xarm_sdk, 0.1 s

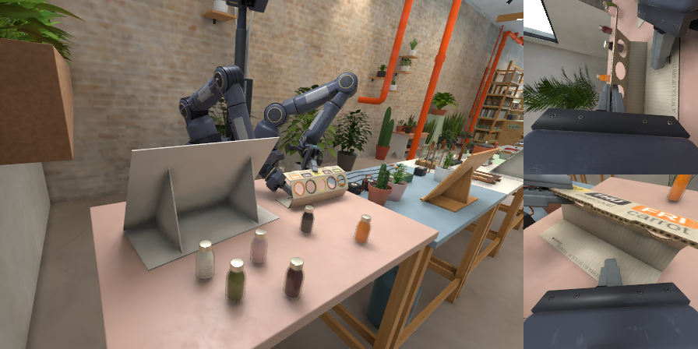R 408 284 17, 25 81 -53, 96 -29 1, 0. L 378 348 113, 97 0 -26, -26 -17 -95, 2. Base. Camera 1294 114 403, -94 3 -33, 0 100 9
right.set_servo_cartesian([407.8, 283.8, 17.4, 179.4, -58.1, 73.6])
right.set_gripper_position(0)
left.set_servo_cartesian([378.3, 348.2, 113.0, -105.4, -9.5, -87.6])
left.set_gripper_position(19)
base.move(0.0, 0.0, 0.0)

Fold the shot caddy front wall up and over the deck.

right.set_servo_cartesian([407.6, 282.8, 11.0, 179.8, -56.9, 73.3])
left.set_servo_cartesian([384.0, 351.0, 92.1, -104.9, -9.2, -87.9])
left.set_gripper_position(1)
